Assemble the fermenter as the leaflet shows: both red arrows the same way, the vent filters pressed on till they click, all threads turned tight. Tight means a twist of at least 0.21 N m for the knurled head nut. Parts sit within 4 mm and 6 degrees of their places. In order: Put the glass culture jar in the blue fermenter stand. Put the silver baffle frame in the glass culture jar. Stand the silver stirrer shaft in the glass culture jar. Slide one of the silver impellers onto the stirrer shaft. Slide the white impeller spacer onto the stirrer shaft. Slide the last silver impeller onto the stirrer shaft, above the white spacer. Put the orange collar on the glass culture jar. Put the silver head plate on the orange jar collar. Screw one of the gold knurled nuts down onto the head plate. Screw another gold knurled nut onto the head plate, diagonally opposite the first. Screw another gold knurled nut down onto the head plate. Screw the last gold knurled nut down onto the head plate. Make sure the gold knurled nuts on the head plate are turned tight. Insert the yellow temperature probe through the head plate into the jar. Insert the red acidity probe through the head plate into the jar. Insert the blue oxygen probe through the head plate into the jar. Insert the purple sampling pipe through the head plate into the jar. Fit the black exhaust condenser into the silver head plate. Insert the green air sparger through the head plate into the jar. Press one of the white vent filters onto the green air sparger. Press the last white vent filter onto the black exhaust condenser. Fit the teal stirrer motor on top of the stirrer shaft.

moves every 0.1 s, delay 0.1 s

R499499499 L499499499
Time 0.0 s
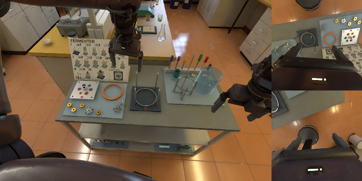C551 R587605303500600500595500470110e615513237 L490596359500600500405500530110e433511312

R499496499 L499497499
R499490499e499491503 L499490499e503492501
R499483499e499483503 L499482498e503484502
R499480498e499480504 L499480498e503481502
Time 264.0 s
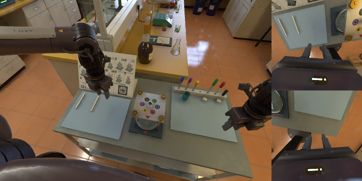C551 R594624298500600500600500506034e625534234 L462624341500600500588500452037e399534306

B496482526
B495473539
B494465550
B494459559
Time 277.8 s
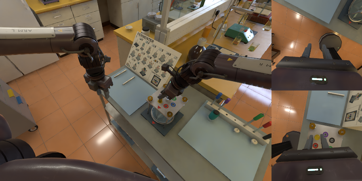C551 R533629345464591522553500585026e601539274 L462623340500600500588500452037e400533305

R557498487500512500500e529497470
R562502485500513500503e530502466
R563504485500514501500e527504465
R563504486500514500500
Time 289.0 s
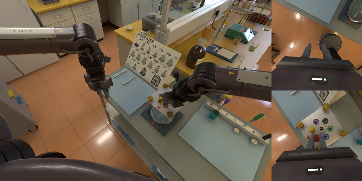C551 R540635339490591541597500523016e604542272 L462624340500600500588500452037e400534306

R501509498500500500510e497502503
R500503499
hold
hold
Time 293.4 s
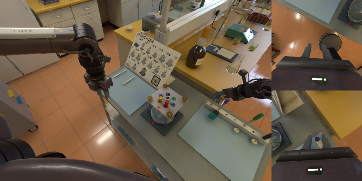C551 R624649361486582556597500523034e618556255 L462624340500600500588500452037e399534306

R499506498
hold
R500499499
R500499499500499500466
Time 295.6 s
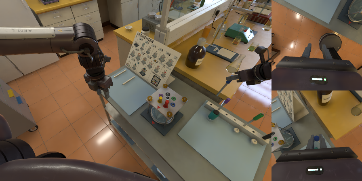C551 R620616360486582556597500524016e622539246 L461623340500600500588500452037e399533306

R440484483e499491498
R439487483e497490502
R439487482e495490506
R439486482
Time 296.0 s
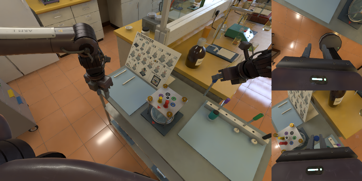C551 R591606353486582556597500524016e622535243 L462624340500600500588500452037e399534306

R439486483
R440486482
R443488483e483485522
R455499486
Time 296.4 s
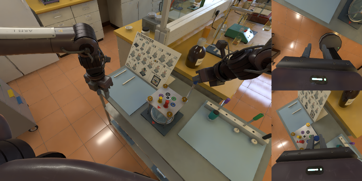C551 R564600345486582556597500524016e619531248 L462624340500600500588500452037e400534306

R470510490
R486516495
R497516498
R502510498
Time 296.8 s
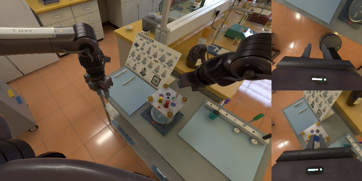C551 R550602342486582556597500524016e615529255 L462624340500600500588500452037e400534306

hold
hold
hold
R500500499
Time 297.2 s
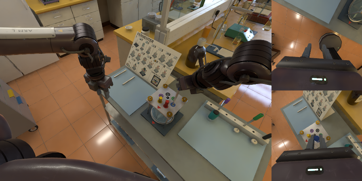C551 R550606342486582556597500524016e614530256 L462624340500600500588500452037e399534306

R500502499
R501503499
R501504498
R501504498
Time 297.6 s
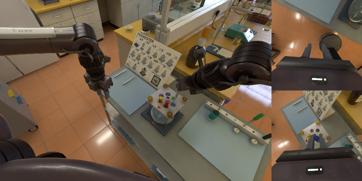C551 R550607342486582556597500524016e615531256 L462624340500600500588500452037e400534306

R500504498
R500504499
R500505499
R500505499
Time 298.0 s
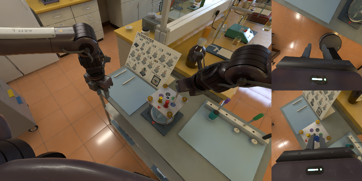C551 R550609342486582556597500524016e615532256 L462624340500600500588500452037e400534306

R501504498
R501504498
hold
R500500499
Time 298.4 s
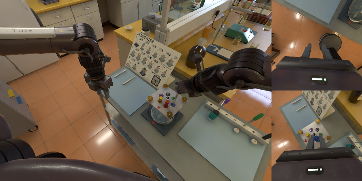C551 R550612342486582556597500524016e615533256 L462624340500600500588500452037e400534306

hold
hold
R500507498e498500503
R500516498
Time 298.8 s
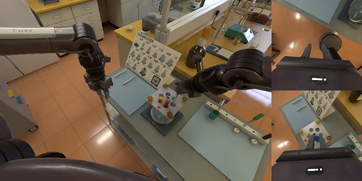C551 R550612342486582556597500524016e615533257 L462624340500600500588500452037e400534306

R500521499
R501523499
R501524499
R500524498
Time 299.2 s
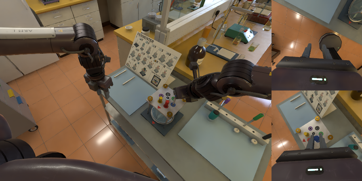C551 R550621342486582556597500524016e615537259 L462624340500600500588500452037e400534306

R500524498e497510507
R500523498
R500521498
R501517499
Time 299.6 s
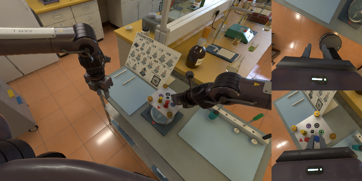C551 R550632342486582556597500524016e614542261 L462624340500600500588500452037e400534306

R501512499
R500508499500500500510
R500504498
hold
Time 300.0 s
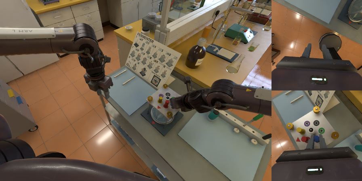C551 R550639342486582556597500524016e613546262 L462624340500600500588500452037e400534306

R500500499
hold
hold
hold
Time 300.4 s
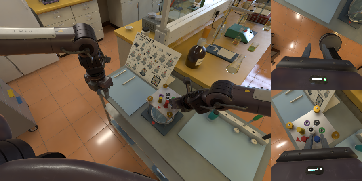C551 R550639342486582556597500524026e614546262 L462624340500600500588500452037e400534306

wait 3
R501499499
hold
hold
R501499498
hold
R500498499
R500490499
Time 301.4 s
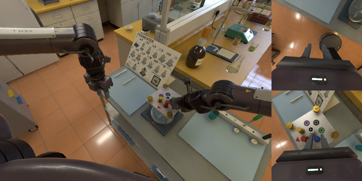C551 R550639341486582556597500524026e614546262 L462624340500600500588500452037e400534306

R500480499e500489498
R500473498e500485497
R503471498e501486495
R514476501499501500500e505488490
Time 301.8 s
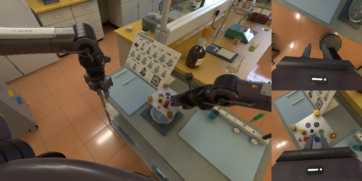C551 R550631341486582556597500524026e614542260 L462624340500600500588500452037e400534306

R528484503498503500500
R544496505498504499500
R555506506497505499503
R560510506496506500500e509503485
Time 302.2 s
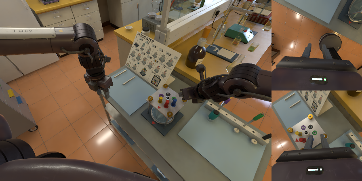C551 R559624343488583555598500521026e618539254 L462624340500600500588500452037e400534306

R560509507496506500504
R559508507497505499500
R559510506497505499500
R560510506497506499500e500503501
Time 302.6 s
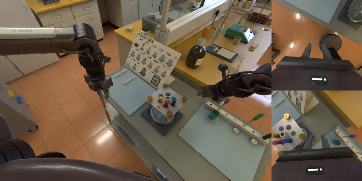C551 R588629346494586550599500512030e622541247 L462624340500600500588500452037e399534306

R560509507496506499503
R559507508497506499500
R556508506497505500500
R549510505497505500500
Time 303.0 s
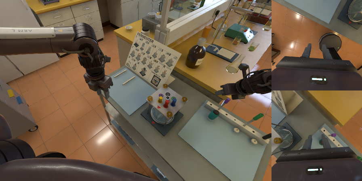C551 R615633350499589546600500503033e622543248 L462623340500600500588500452037e399534306

R539511504498504499500
R523513502499502499500
R509514500
R502508499500501500500
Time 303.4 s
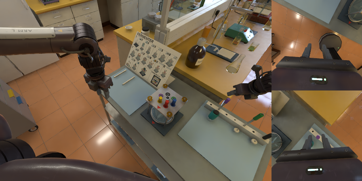C551 R632639351501591542600500498033e620547252 L461623340500600500588500452037e399534306

hold
hold
hold
hold
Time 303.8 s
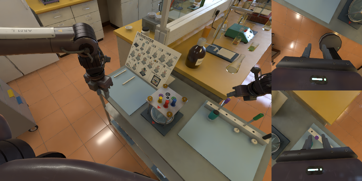C551 R633641352501591542600500497033e619548253 L461623340500600500588500452037e399534306

hold
R499500499
R498500499
R498499499
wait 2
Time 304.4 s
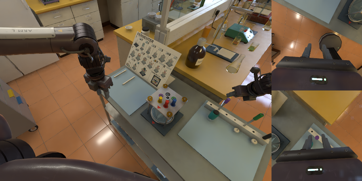C551 R633641352501591542600500497033e619548253 L462623340500600500588500452037e399534306

R500507499
R500516499
R499521498500499500500
R499521499
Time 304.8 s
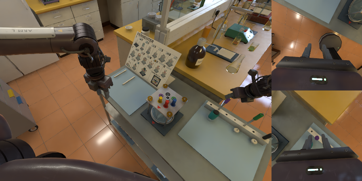C551 R633645352501591542600500497033e619550254 L462623340500600500588500452037e399534306

R499517499
R499512498
R500506498
R500501499
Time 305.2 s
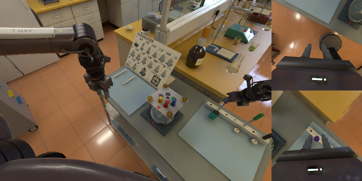C551 R633654351501591542600500498033e618554256 L461623340500600500588500452037e399534305

hold
R499499498500500499467
hold
hold
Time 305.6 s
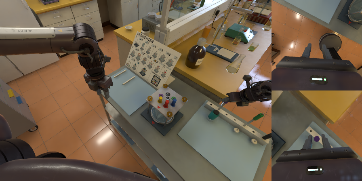C551 R633654352501591542600500498033e618555256 L461623340500600500588500452037e399534306

hold
hold
hold
hold
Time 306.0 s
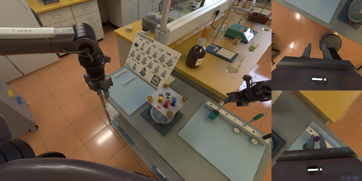C551 R633654352501591542600499498016e618555256 L462623340500600500588500452037e399534306

hold
R500489499
R500478499
R499469499
R499466499
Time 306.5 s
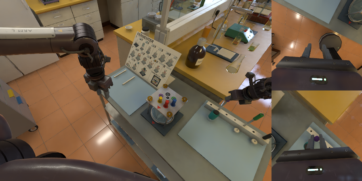C551 R633649351501591542600500498016e619552254 L461623340500600500588500452037e399534305

R499461499
R497456499
R488451499e499477497
R475451500500498501500e497476499
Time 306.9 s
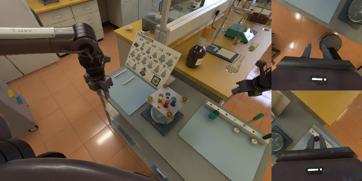C551 R632630352501591542600499498016e620545251 L461623340500600500588500452037e399534306

R456462500500496500500e496481501
R442476501500496500500
R436484502500495500500
R435486501499495500500
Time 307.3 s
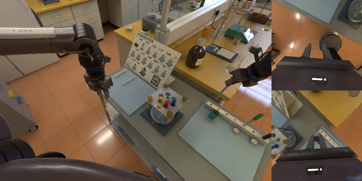C551 R615616353499590543600499502016e620537249 L462623340500600500588500452037e399534306

R436486501499495500500e487490518
R437486501500495501500e484489520
R436485501500495501500e482490521
R436485501500495500500e479491524
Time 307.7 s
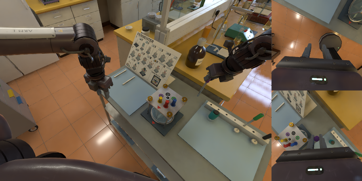C551 R583609354496591542599500511016e615532255 L462624340500600500588500452037e399533306

R437485501500495500500e476491526
R437486501500495500500e473491526
R437486501500495500500e470491525
R440487501500495501500e469493524
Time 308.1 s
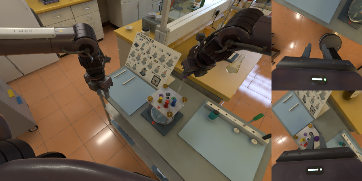C551 R555603355493591541598499519016e605528266 L462624340500600500588500452037e400534306

R454497500500496501500e474498520
R469508499501497500500
R486515499
R497516499
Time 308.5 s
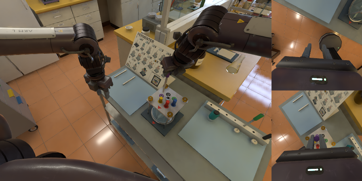C551 R538603356491591541597499524016e595527274 L462624340500600500588500452037e400534306

R501510498500500501500
R501503498
hold
hold
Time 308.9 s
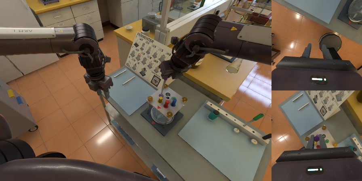C551 R536608356490591541597500524016e594529275 L462624340500600500588500452037e400534306

R501499498
R502501498
R502503498
R501504498
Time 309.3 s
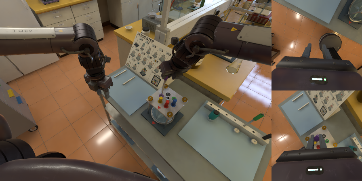C551 R536608356490591541597500524016e595529275 L462624340500600500588500452037e400534306

R501504498
R501504498
R501504498
R500504498
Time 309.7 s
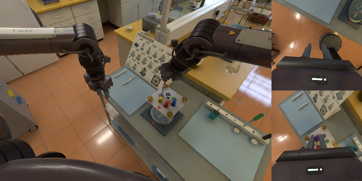C551 R537610356490591541597500524016e595531276 L462624340500600500588500452037e400534306

R500505498
R501505498
R501504498
hold
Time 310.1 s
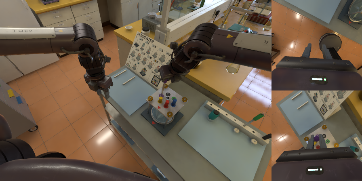C551 R537613356490591541597500524016e595532276 L462624340500600500588500452037e400534306

R501500499
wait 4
R501499498
R502499498
hold
